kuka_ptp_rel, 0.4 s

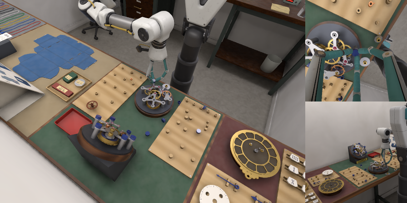R joints 46 41 -72 130 -123 100 89, 272 -78 938, 0 0 -100, -99 15 0, 13, tips 0 -16 199, 12 5 199, -7 7 199. Torso joints 505. Camera 827 175 1547, -56 -25 -79, -50 86 8

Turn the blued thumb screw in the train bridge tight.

PTP_REL {A1 -1.67, A2 -0.61, A3 1.86, A4 -0.13, A5 -0.65, A6 1.49, A7 9.36}
GRIP(17.7)
SET_thumb({thumb_x 0.0, thumb_y 3.5, thumb_z -1.6})
SET_index({index_x -6.4, index_y -0.5, index_z -2.9})
SET_middle({middle_x 3.2, middle_y -5.0, middle_z -2.5})
